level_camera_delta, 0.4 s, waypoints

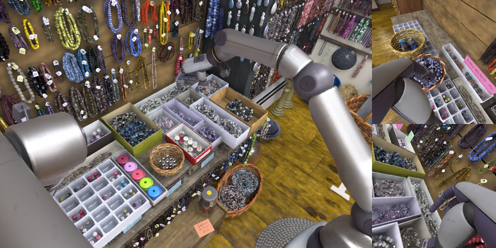R 40 616 790, -11 98 14, -99 -12 7, 30, tips 17 15 137, 26 86 138, 6 36 98, -11 31 88. L -265 470 261, -4 83 55, 75 -34 57, 106, tips 17 12 136, 28 -115 137, 5 -116 138, -18 -116 134. Camera 725, 4 72 69, 100 -5 0

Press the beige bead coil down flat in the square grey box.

R528444469522500521510t500493500i500508500m500500501r500500500 L500500500500500500500
